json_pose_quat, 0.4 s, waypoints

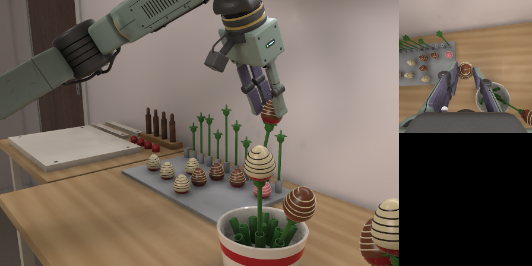R 738 -347 248, 49 7 -87, -6 -99 -11, 32. Base. Camera 241 -784 358, 60 76 -24, 78 -62 -1
{"arm": {"position": [0.738, -0.347, 0.248], "rotation": [0.047, -0.966, 0.041, -0.249], "gripper": 0.032}, "base": [0.000, 0.000, 0.000]}

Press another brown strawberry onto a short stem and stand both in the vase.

{"arm": {"position": [0.698, -0.497, 0.232], "rotation": [0.082, -0.971, 0.121, -0.187], "gripper": 0.027}}
